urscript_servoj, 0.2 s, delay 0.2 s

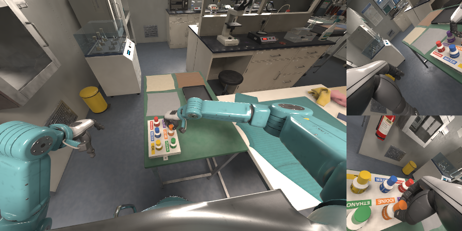R joints 67 32 -87 97 49 -47 27, 483 -51 900, 0 0 -100, 69 72 0, 15, tips 16 31 125, 21 63 125, 4 59 125. L joints 13 26 -3 144 22 -110 24, 379 254 1020, 0 0 -100, -100 0 0, 96, tips 15 12 123, 21 -106 124, 4 -106 125. Torso joints 374. Base. Head -8 50. Camera 123 -11 1426, 64 -9 -77, -14 -99 0
servoj([1.1629, 0.5596, -1.5164, 1.6938, 0.8524, -0.8251, 0.4755]) # right
rq_move(214) # right
set_thumb([0.016, 0.031, 0.125]) # right
set_index([0.021, 0.063, 0.125]) # right
set_middle([0.004, 0.059, 0.125]) # right
servoj([0.2208, 0.4475, -0.0604, 2.5116, 0.3808, -1.9190, 0.4184]) # left
rq_move(0) # left
set_thumb([0.015, 0.012, 0.123]) # left
set_index([0.021, -0.106, 0.124]) # left
set_middle([0.004, -0.106, 0.125]) # left
set_torso([0.374])
set_base([0.000, 0.000, 0.0000])
set_head([-0.1388, 0.8720])

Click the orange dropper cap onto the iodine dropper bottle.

servoj([1.1473, 0.5533, -1.5200, 1.6758, 0.8400, -0.8087, 0.4720]) # right
rq_move(254) # right
set_thumb([0.016, 0.041, 0.122]) # right
set_index([0.020, 0.056, 0.123]) # right
set_middle([0.004, 0.057, 0.124]) # right
set_head([-0.1412, 0.8718])
